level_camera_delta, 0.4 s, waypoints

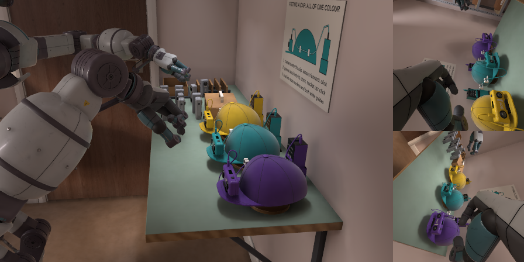R -32 316 712, 65 76 -7, 16 -4 99, 16, tips 24 33 134, 25 84 136, 8 54 93. L -34 333 1326, 77 64 4, -33 34 88, 16, tips 24 -32 134, 26 -84 135, 8 -55 93. Base. Camera 573, 0 39 92, 100 0 0

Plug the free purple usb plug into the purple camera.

R500500499500500500501t500500500i500500500m501500500 L452492590505507510499t500501500i500499500m500500500 B500500500
